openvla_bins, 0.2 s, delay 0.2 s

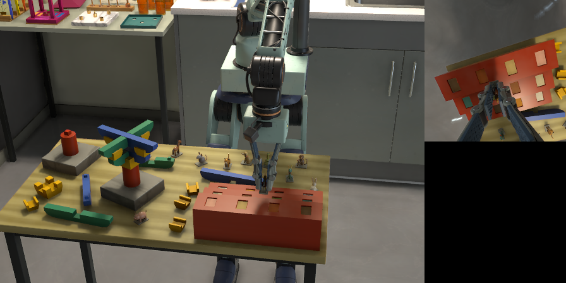R 124 93 1422, 2 87 50, -97 -10 21, 12. Base. Camera 927, -3 -87 -49

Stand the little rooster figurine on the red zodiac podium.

131 134 127 127 126 126 0 128 128 128
